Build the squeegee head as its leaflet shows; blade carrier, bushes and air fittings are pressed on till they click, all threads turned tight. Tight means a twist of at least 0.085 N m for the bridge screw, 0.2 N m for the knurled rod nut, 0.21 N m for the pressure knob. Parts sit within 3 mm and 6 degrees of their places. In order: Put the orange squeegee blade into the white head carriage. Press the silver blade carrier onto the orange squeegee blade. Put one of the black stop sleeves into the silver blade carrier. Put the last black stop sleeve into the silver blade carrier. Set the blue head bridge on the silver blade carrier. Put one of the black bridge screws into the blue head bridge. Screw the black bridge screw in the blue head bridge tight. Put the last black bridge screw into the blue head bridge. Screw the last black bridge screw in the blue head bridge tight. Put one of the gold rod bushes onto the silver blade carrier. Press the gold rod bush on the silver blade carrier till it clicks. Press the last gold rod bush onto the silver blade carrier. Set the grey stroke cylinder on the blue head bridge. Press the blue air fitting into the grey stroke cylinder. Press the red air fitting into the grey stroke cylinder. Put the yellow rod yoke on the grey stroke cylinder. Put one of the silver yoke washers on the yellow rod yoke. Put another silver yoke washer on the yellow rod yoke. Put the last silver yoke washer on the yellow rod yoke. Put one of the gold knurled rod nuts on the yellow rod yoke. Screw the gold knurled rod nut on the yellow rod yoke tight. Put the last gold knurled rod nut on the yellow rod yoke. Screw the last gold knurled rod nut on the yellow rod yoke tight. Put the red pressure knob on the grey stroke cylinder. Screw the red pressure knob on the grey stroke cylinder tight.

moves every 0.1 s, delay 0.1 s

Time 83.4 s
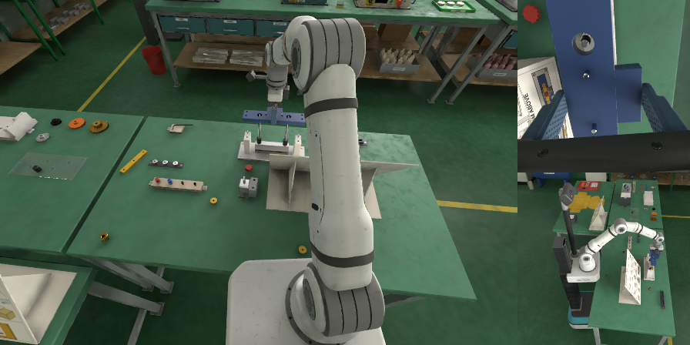C553 R514642425500600500510500599075e528544341 E498553

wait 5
R500502497
R500507494
R500514492
R499519493
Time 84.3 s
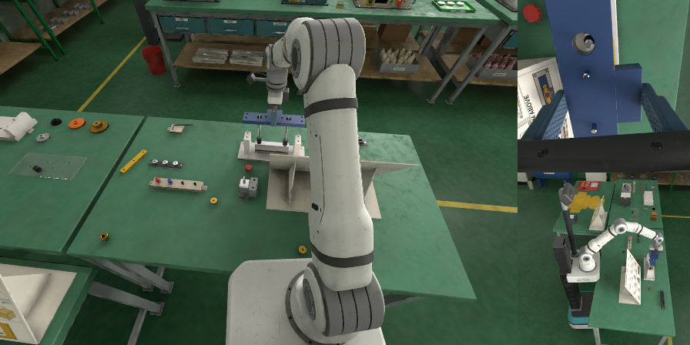C553 R514644423500600500510500599075e528544341 E498553

R499524494
R500527497
R500525499
R500520500
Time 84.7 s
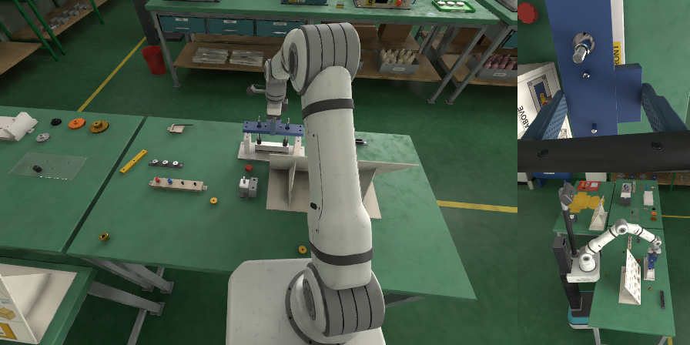C553 R514655422500600500510500599075e527546343 E498553

R500511499
R500505499
R501501499
R500502499
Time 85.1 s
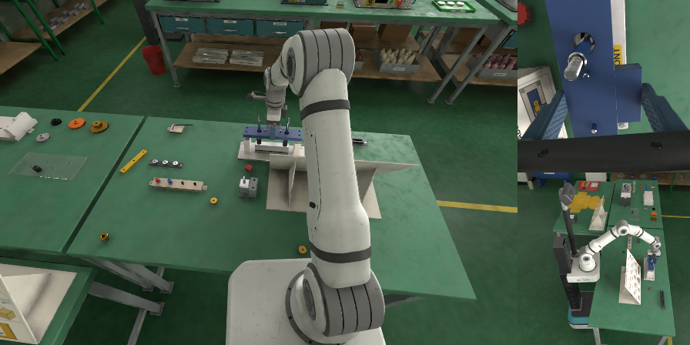C553 R514660422500600500510500599075e527549345 E498553

R500504499
R500507499
R500507499
R500507499
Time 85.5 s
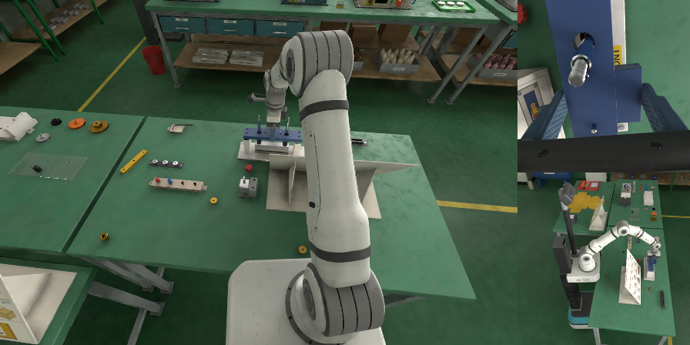C553 R514662422501600501510499599075e527550346 E498553

hold
hold
hold
R500500498500500499512
hold
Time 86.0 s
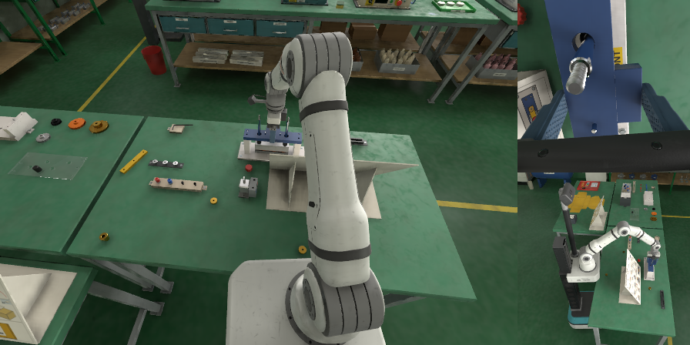C553 R514664422499600500510500599075e527551347 E498553

hold
R500500500
hold
R500499500
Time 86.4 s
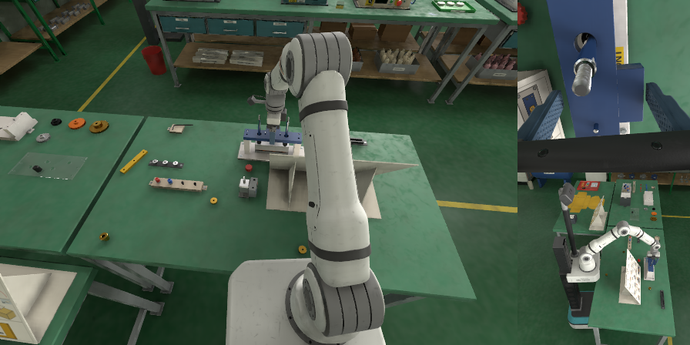C553 R514664422500600500510500599087e527551347 E498553

R500496500
R500490500
R500483500
R500473500
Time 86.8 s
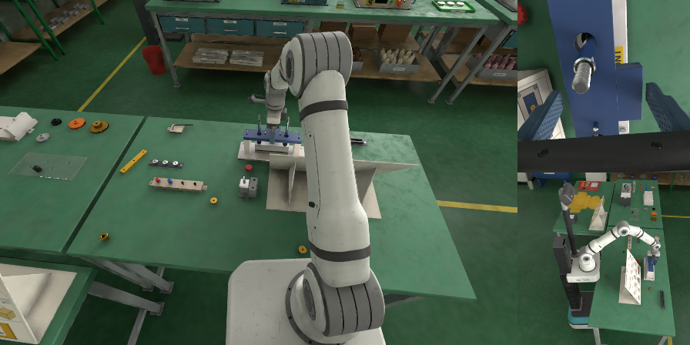C553 R514662422500600500510500599087e527550346 E498553

R500466499500499500500
R497463499500498500500
R492467498500495500500
R480478496500487500500
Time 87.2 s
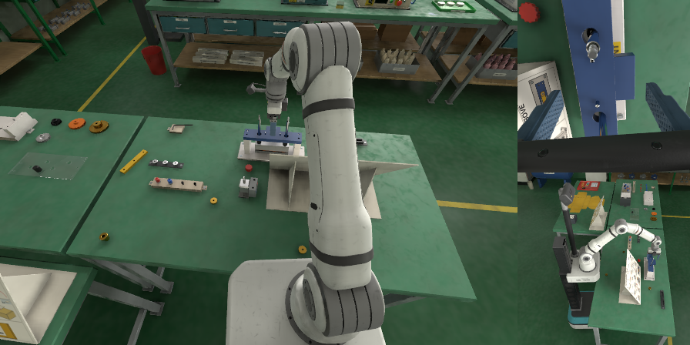C553 R513650422500600500509500600087e527545342 E498553

R468490493500478500500
R453503489499469500500
R444511487500464500500
R439516485500460500500
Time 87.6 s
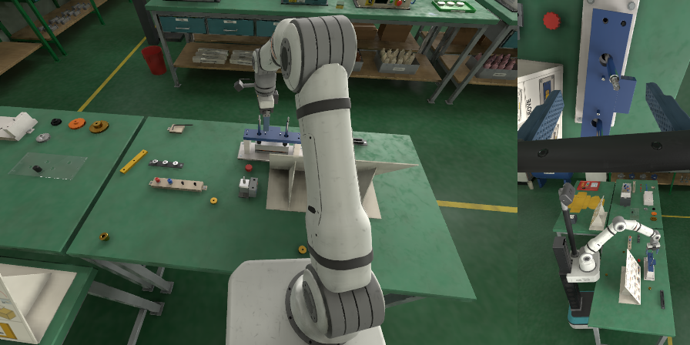C553 R502645419500600500482500598087e522542339 E498553

R439517484500459500500
R440517482500459500500
R442517479500459500500
R447516471500459501500
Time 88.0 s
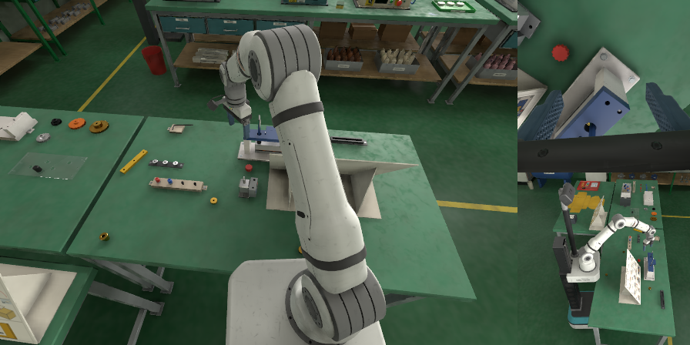C553 R478652412500600500432500573087e510546338 E498553

R452516463499459501500
R456517457499459500500
R457517454500459500500
R458516452500460500500
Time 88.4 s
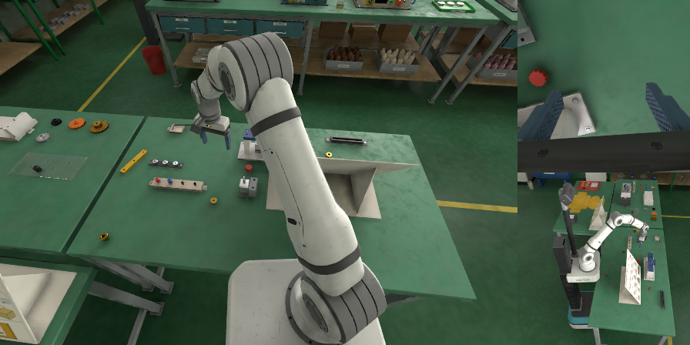C553 R458658398500600500403500524087e499547333 E498553

R461515453500461501500
R466513459500466500500
R472511467500472500500
R481507478499481500500
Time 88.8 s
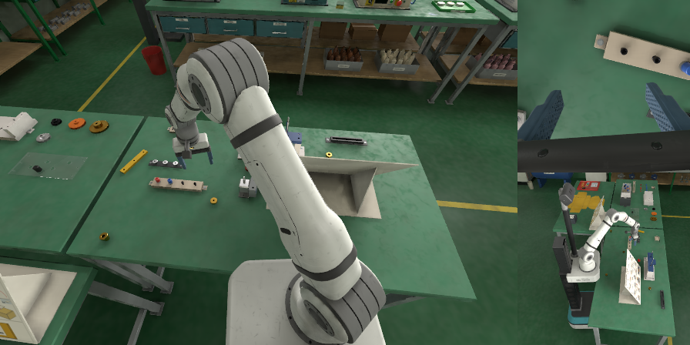C553 R442665380500600500404500471087e490546326 E498553

R490504488499490501500
R497502496
R499500498500499500500
hold
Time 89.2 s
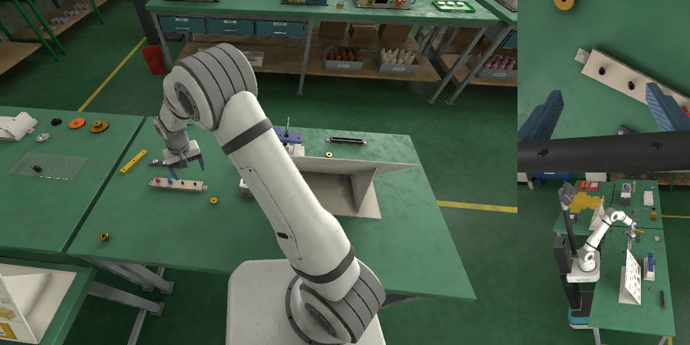C553 R437667373499600500411499454087e486547324 E498553

hold
hold
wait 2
R501500501
hold
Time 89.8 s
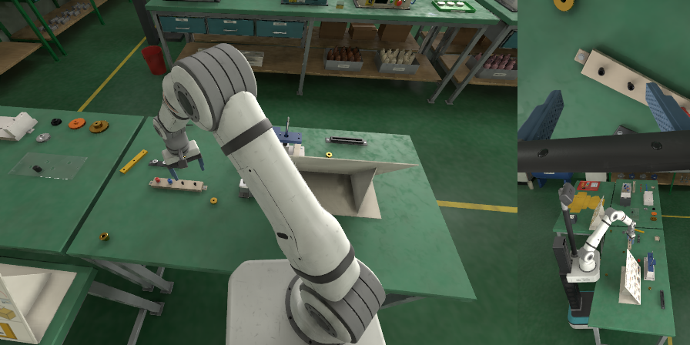C553 R437667373500600500411500454087e486546323 E498553

hold
hold
R500502500500500500460
R500503500500500500460
R500506499500500500460
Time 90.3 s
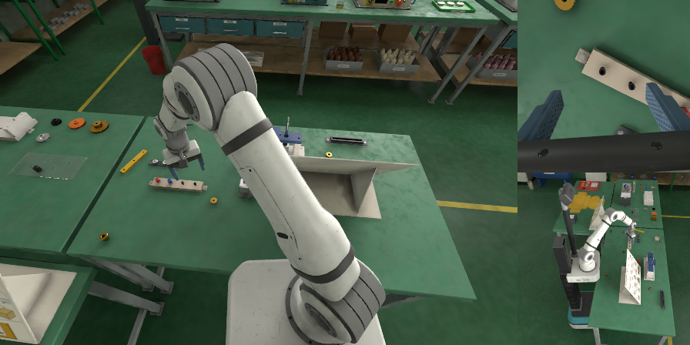C553 R437667373500600500411500454085e486547324 E498553

R501508499500500500460
R501511498500499500462
R501512499
R501514499
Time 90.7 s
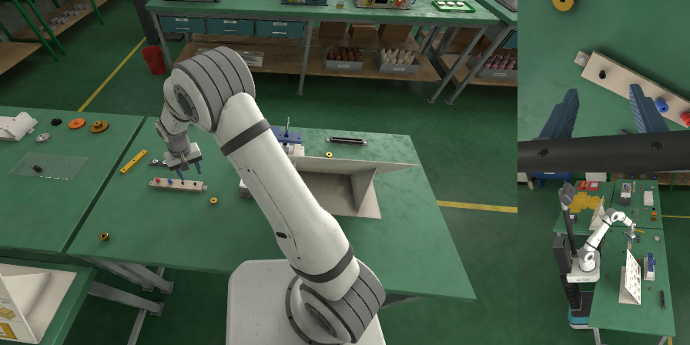C553 R437670373500600500411500454049e485548325 E498553

R501517499
R501522500
R501525500
R500520500
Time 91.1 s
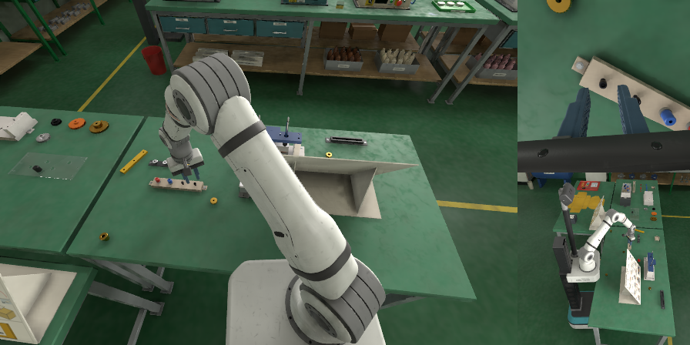C553 R438677373500600500412500453029e483552327 E498553

R500513499
hold
R500502500
hold
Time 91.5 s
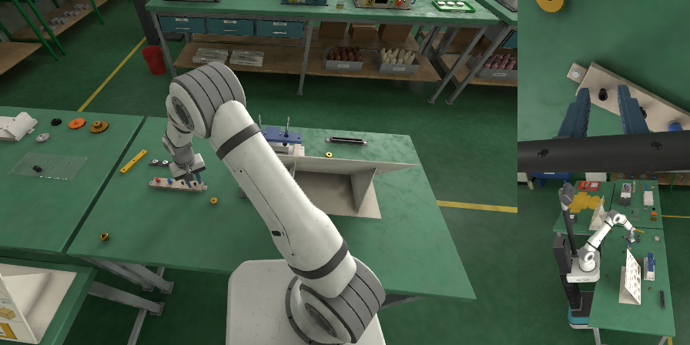C553 R438684373500600500412500453029e482555329 E498553

hold
hold
R500499500500500500472
hold
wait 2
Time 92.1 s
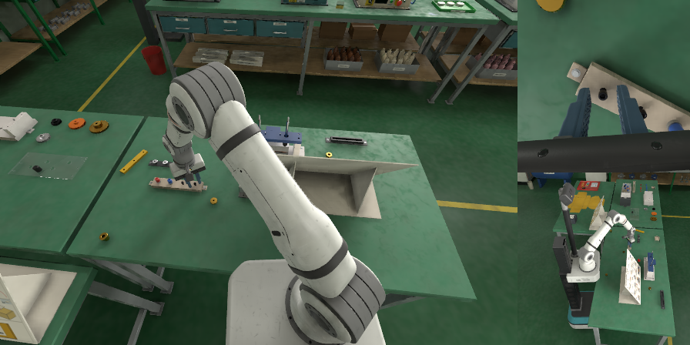C553 R438683373500600500412500453023e482555329 E498553

hold
hold
hold
R500498499
R500494499
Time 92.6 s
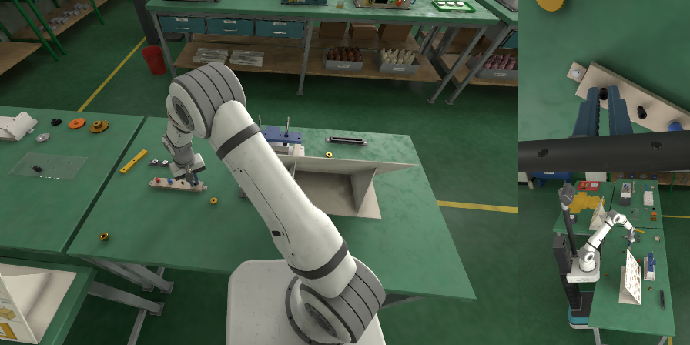C553 R438683373500600500412500453009e482555329 E498553

R500489500
R502483500500499500500
R505477501500497500500
R513472502500492500500
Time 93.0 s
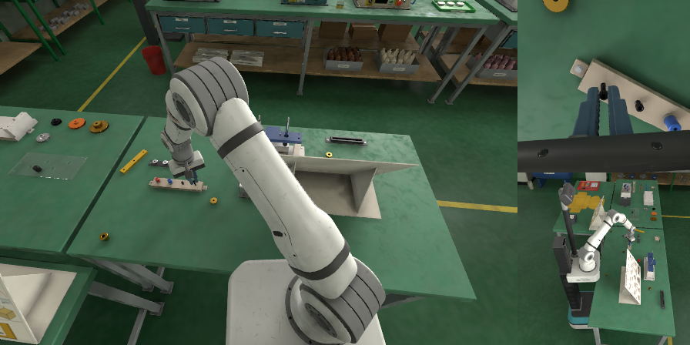C553 R438678373500600500412500453009e483553327 E498553

R525472504500486500500
R539473507500478500500
R550475508500471500500
R557476509500467500500
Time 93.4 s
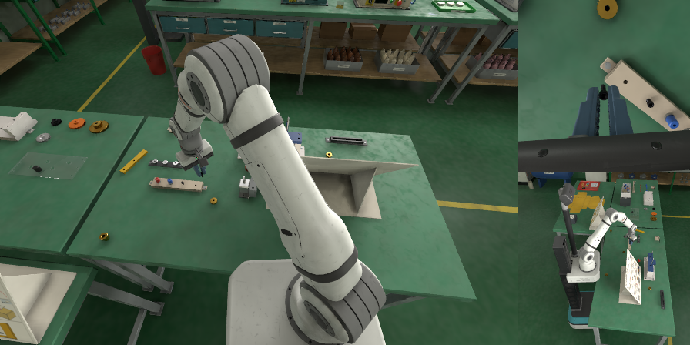C553 R450667375499600500425500433009e491544325 E498553

R560476509500465499500
R560476510500465499500
R560476510500465499500
R561477510500465499500
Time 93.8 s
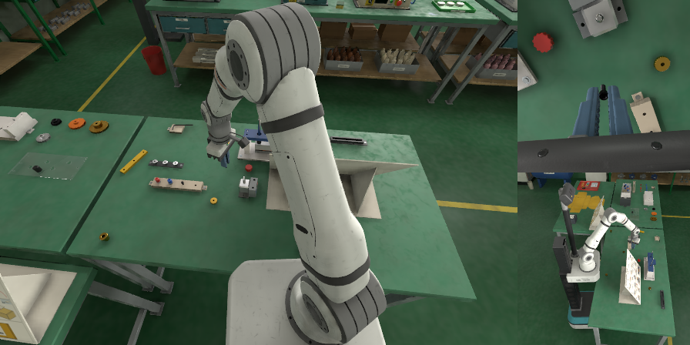C553 R473658379499600500464500407009e506534323 E498553

R561477510500464499500
R560479511500464499500
R558482515500465499500
R557487520500465499500
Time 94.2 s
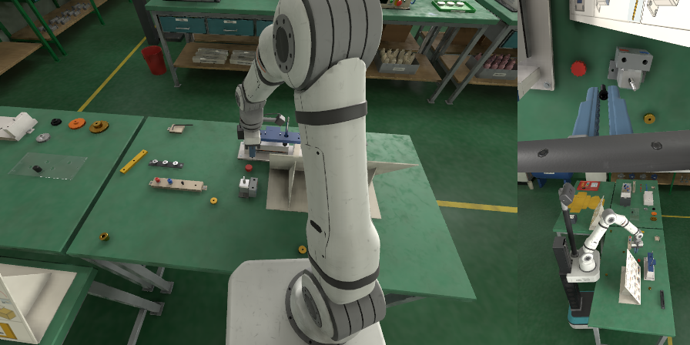C553 R497649384499600500513500401009e520528320 E498553

R554491527500466499500
R552496533500466499500
R550499537501466500500
R548501539501466500500
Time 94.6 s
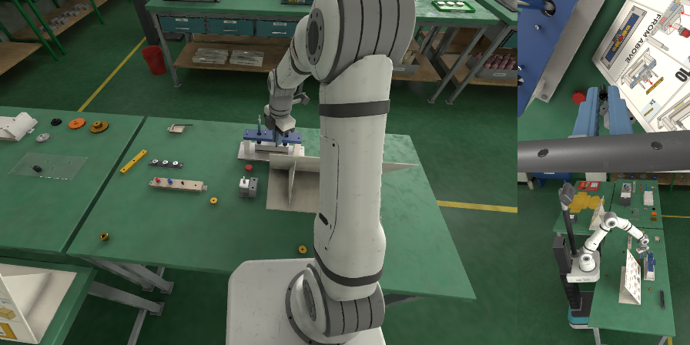C553 R519646396500600500557500418009e529528323 E498553

R545502540501467500500
R539506536500471499500
R530511529500477499500
R520515519501485499500
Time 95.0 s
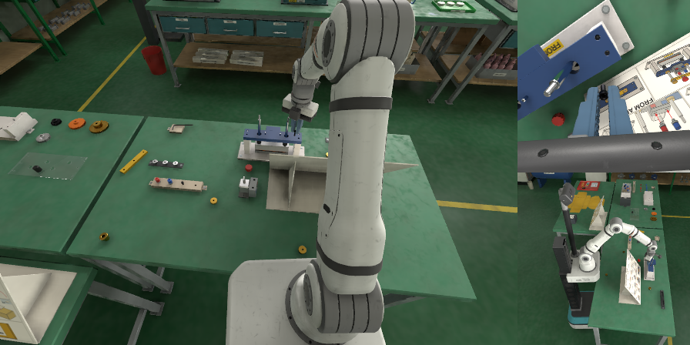C553 R535648411499600500586500449009e537535333 E498553

R509517509501492500500
R503514503
R500509501
R500504500
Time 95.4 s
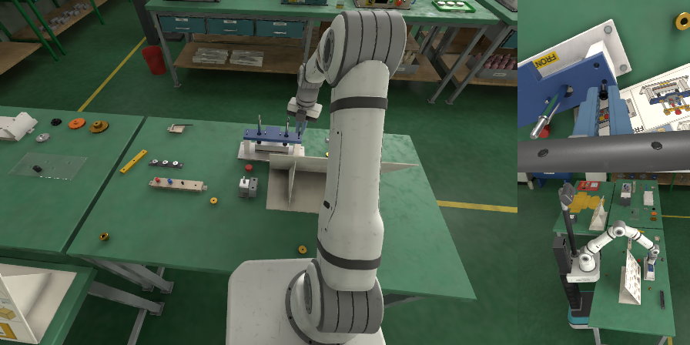C553 R539654415500600500591501458009e540540339 E498553

hold
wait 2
R500501500
R500502500
R500505500
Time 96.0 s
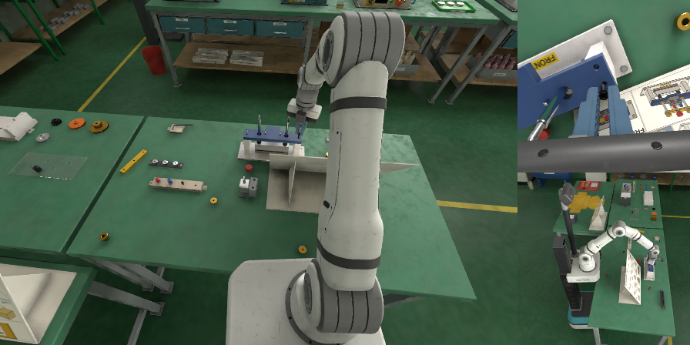C553 R539655415500600500591501458009e540541339 E498553

R500506499
R501505499
R500504500
R500502500
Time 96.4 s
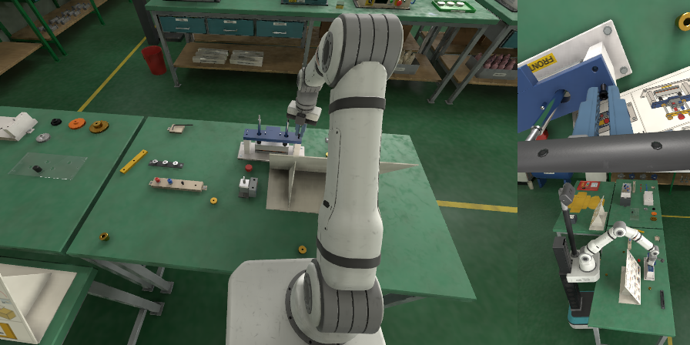C553 R539657415500600500591501458009e540542340 E498553

hold
hold
hold
R500501500
R500503500
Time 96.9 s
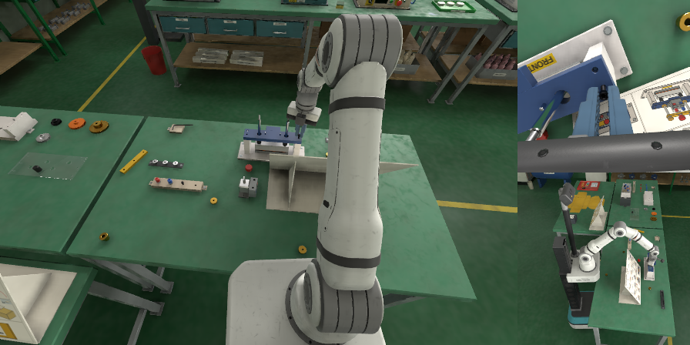C553 R539657415500600500591501458009e540542340 E498553

R500506500
R500507500
R500506500
R500504499500504500500
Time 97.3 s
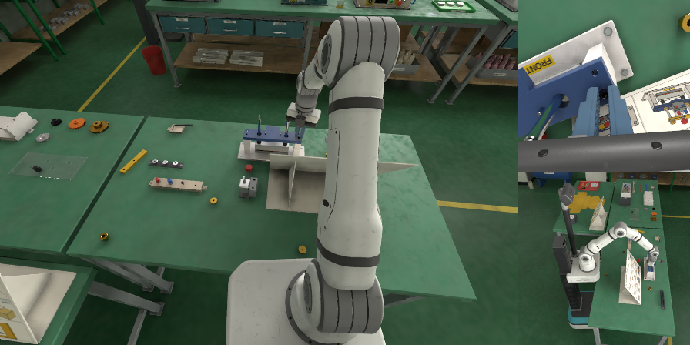C553 R539659415500600500591501458009e540543341 E498553

R500503499500523501500
R500503499500544503500
R500503500499556504500
R500503500499559505500
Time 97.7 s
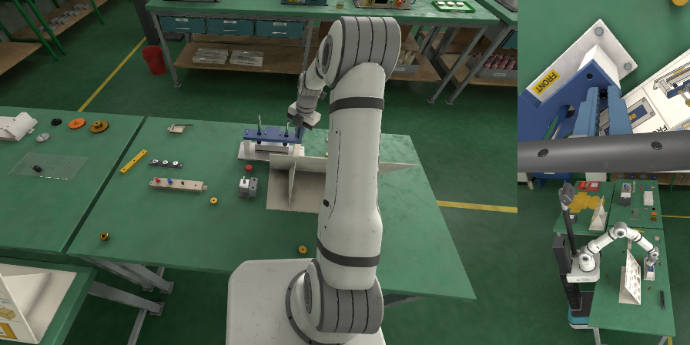C553 R539659415497600501568503427009e540543341 E498553

R500503500498560505500
R500503500497561505500
R500503500496560504500
R500503499495560502500
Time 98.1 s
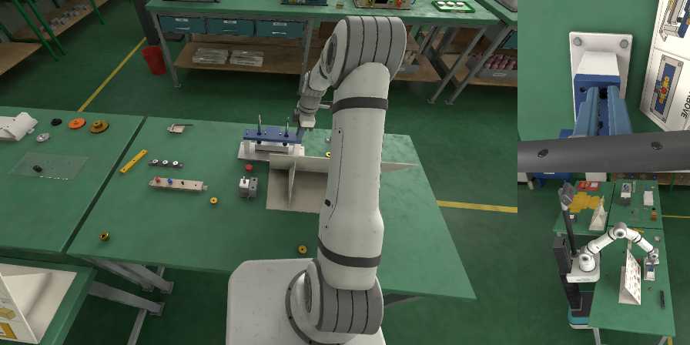C553 R539659415492600502492502400009e542543341 E498553

R500503499495560501500
R500503499495560501500
R500503499495560502500
R500503499494560502500
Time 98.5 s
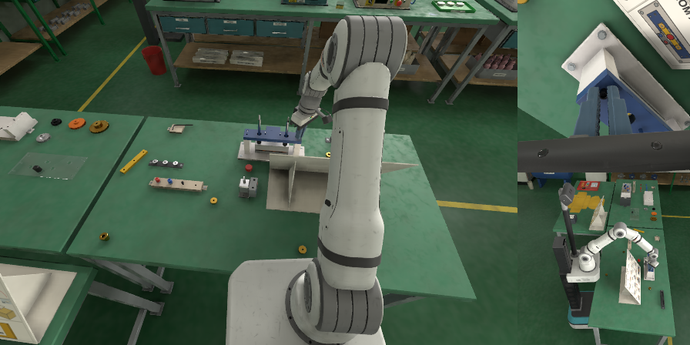C553 R539659415492600503422496438008e542543341 E498553

R500503499494560502500
R500503499495560502500
R500503499495560502500
R500503499495560502500
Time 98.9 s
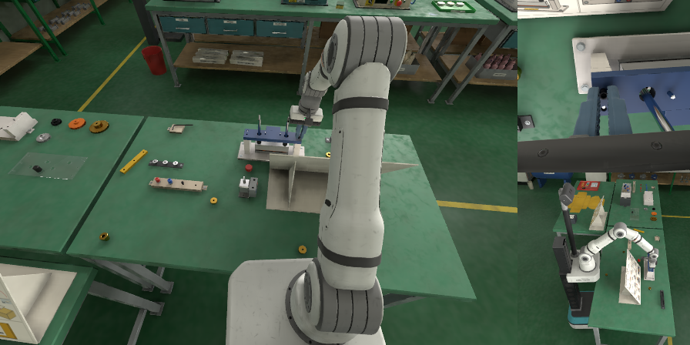C553 R539659415492600503402492516008e542543341 E498553

R500503499495560502500
R500503499495560502500
R500503499495560502500
R500503499495560502500
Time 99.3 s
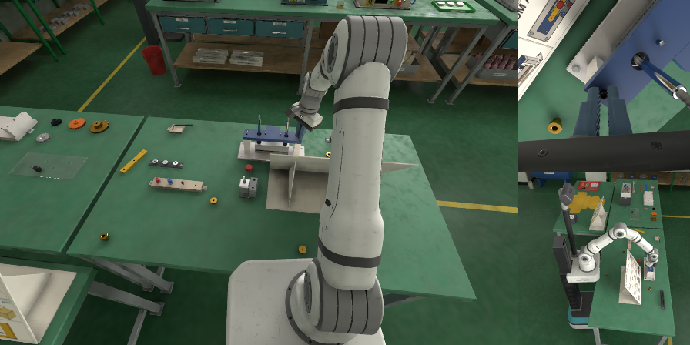C553 R540659415492600503445493583008e542543341 E498553

R500503499495560502500
R500503499495560502500
R500503499495560502500
R500503499494560502500
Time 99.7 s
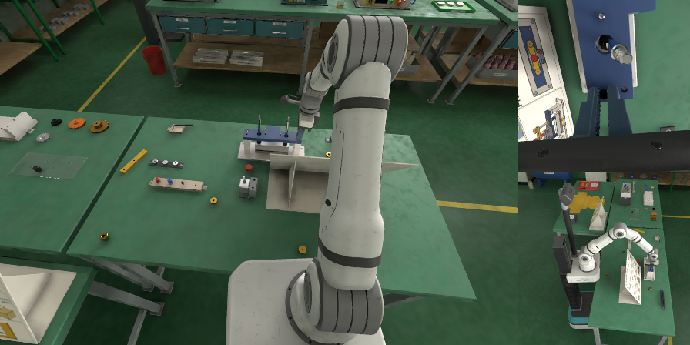C553 R540659415491600503524499597008e542543341 E498553

R500503499494560502500
R500503499494560502500
R499503499495560501500
R499503499495556501500
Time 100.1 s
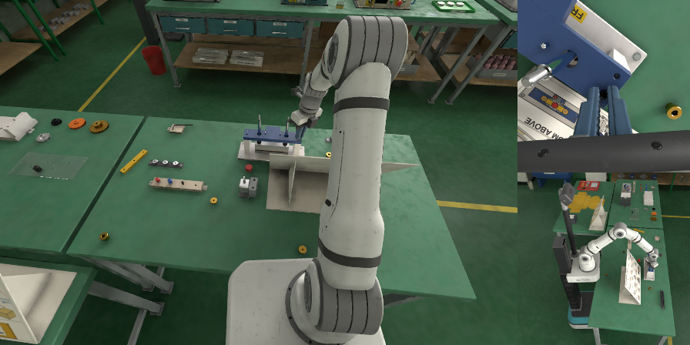C553 R540659415491600503587506548008e542543341 E498553

R499503499496537501500
R500503499498516501500
hold
hold
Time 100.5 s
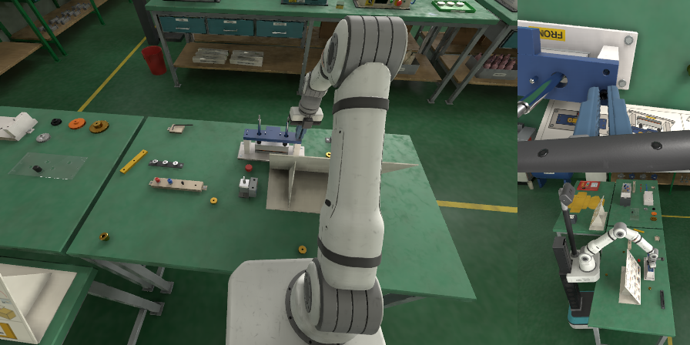C553 R540659415492600503599508507008e542543341 E498553

R500503499500494500510
R500503499501485500507
R500503499502467500500
R501503499504451499500
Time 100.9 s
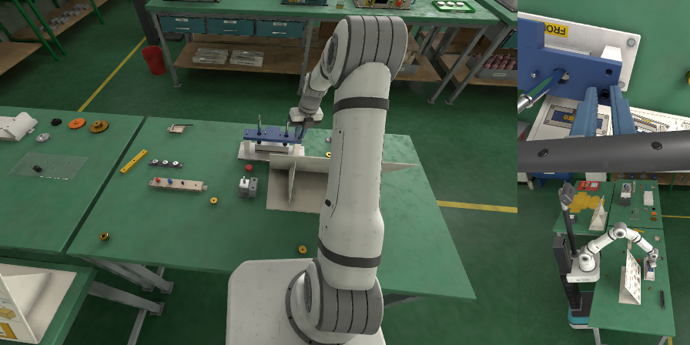C553 R539660415492600503598508520015e542542341 E498553

R500500501505441499500
R500498500505439498500
R500498500505438498500
R500498500505438498500
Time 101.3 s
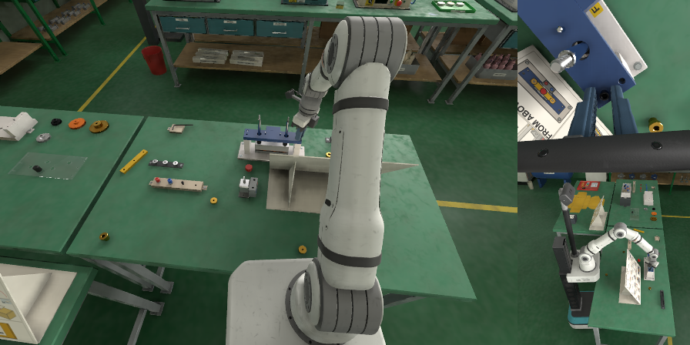C553 R540660415492600502553502585015e542543341 E498553

R500498500505439499500
R500499500505439499500
R500499500505439499500
R500500500505438498500
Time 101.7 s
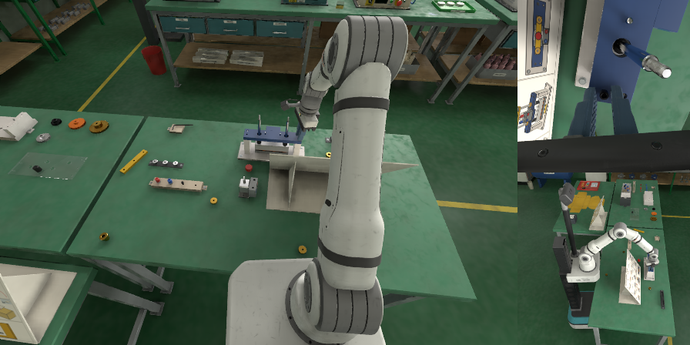C553 R540660415491600503471495596015e542543341 E498553

R500500500505438498500
R500500500505438498500
R500500500505439499500
R500499500505439499500
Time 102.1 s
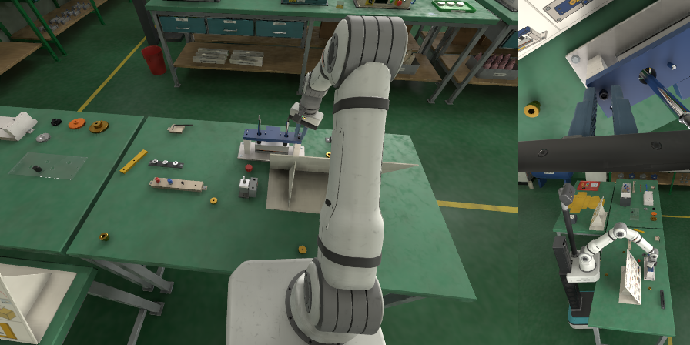C553 R540660415492600503409491540015e542543341 E498553

R500500500505439498500
R500500500505439498500
R499500499505439498500
R500500499505438498500
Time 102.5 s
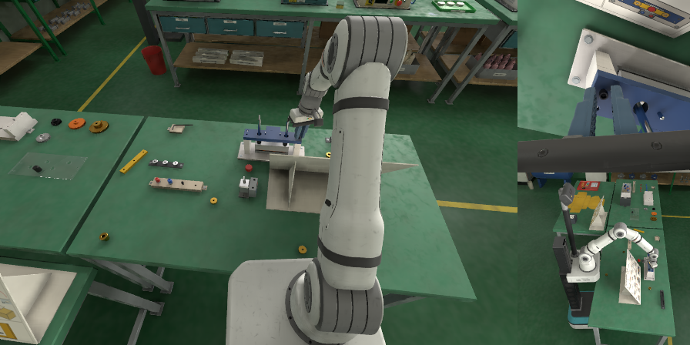C553 R539660415491600502410493458015e542543341 E498553

R500500499505438498500
R500500500505439498500
R500499500505439499500
R500499500505439499500
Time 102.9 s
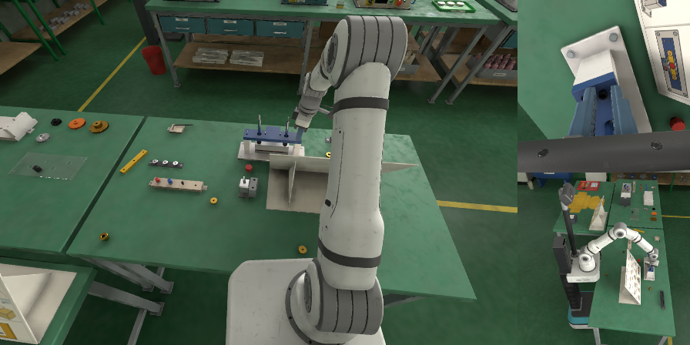C553 R539660415492600503472500404015e542543341 E498553

R500500500505438498500
R500500500505442498500
R499500499503462499500
hold
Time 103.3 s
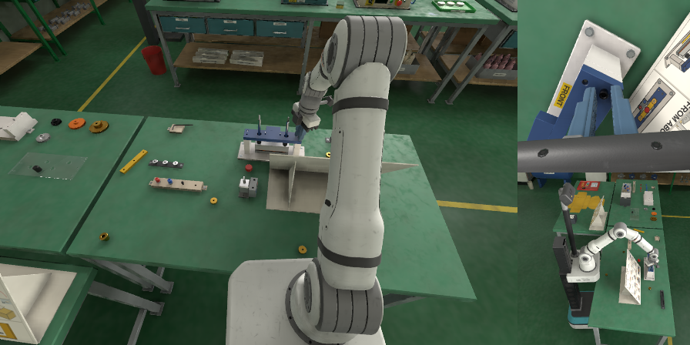C553 R539660415492600503551506414015e542543341 E498553

hold
R500500500500500500500
hold
hold
R500499500500500500485
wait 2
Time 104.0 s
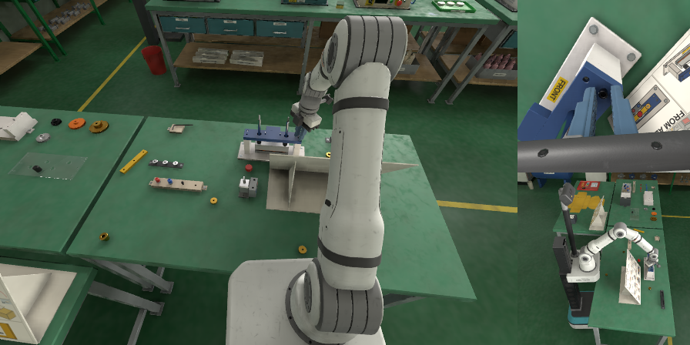C553 R539660415492600502556507417015e542543341 E498553

hold
hold
hold
R500500500499513500500
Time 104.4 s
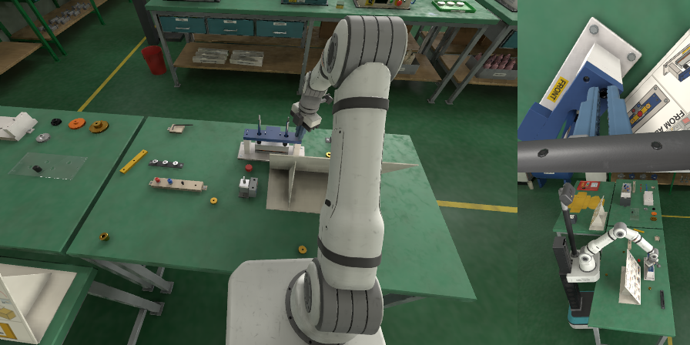C553 R539659415492600502556507417008e542543341 E498553

R500500500497536501500
R500500500496555501500
R501500500495562502500
R501500500495563502500
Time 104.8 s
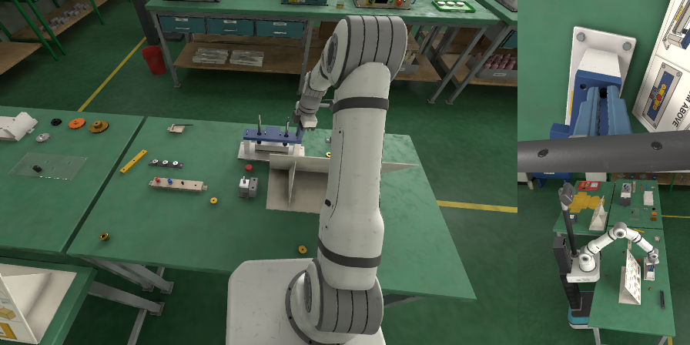C553 R539659415492600503506503400008e542542341 E498553

R501500499494562502500
R501500499494562501500
R501500499494563501500
R501500499494563502500
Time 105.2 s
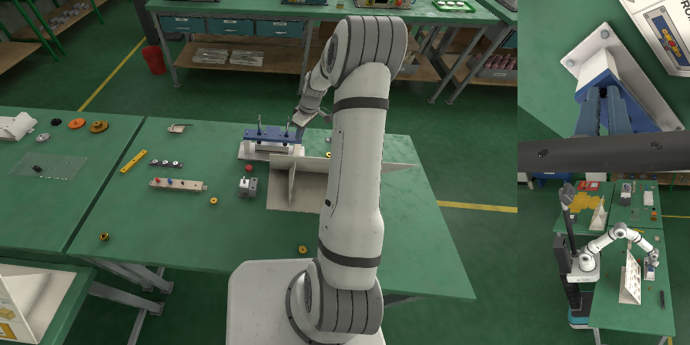C553 R539659415492600503428496431008e542543341 E498553

R501500498494563502500
R501500498494562502500
R500500498495562502500
R500500498495563502500
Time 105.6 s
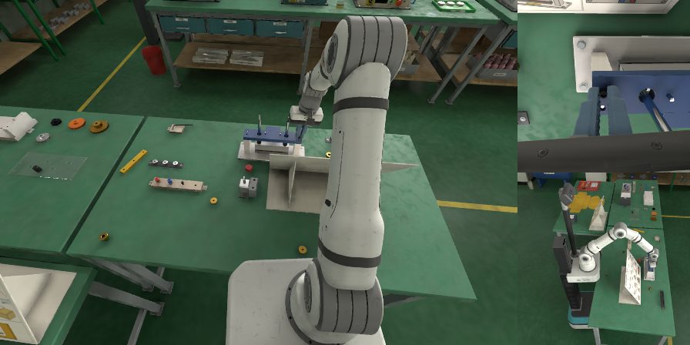C553 R540659415492600503401491510008e542543341 E498553

R500500498494563502500
R499500498494563502500
R499500498494563502500
R499500498495563502500
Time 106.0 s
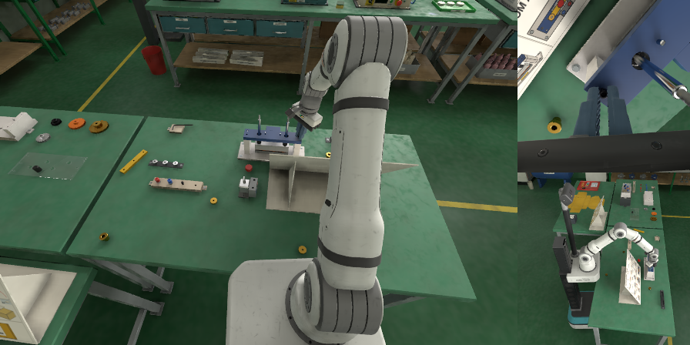C553 R540660415492600503445493583008e542543341 E498553

R499500498495562502500
R499500498495562502500
R499500499494562502500
R499500499494563502500
